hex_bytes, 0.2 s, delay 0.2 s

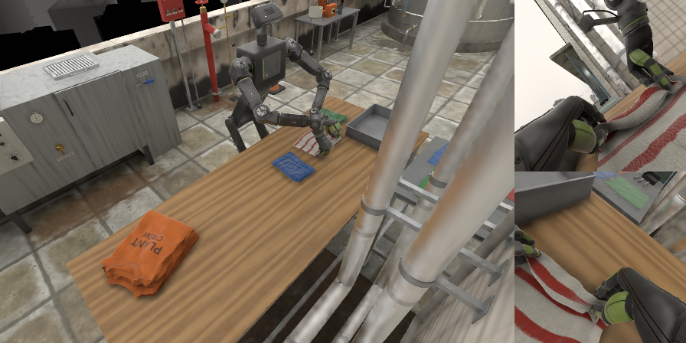R 347 1082 1313, -13 95 28, 77 28 -57, 4, tips 16 34 126, 25 53 126, 3 54 127, -13 49 123, -28 50 109. L 448 1076 1442, 41 68 -60, -37 73 57, 2, tips 18 -44 122, 23 -62 126, 3 -60 125, -13 -55 122, -28 -56 110. Base. Camera 1113, -3 68 73, 100 4 0

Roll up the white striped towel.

800800800800800800FFF800800800800800800800800800800800800800800800800800800800800800CFC7E18F384A80A76C82A7F87A88157FF7BB7FC7FA7B6800800800800
